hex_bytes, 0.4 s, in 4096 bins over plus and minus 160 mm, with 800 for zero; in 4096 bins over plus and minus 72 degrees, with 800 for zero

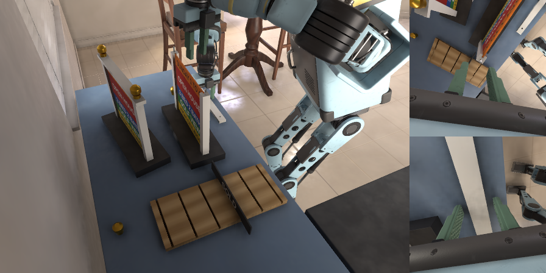R 7 747 1012, 1 100 1, 91 -1 41, 52. L -21 356 681, -5 100 -1, 75 5 66, 33. Base. Camera 761, 0 70 72, 100 0 0

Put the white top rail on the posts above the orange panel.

7FE8098087F37FB800E34800800800800800800B3A800800800
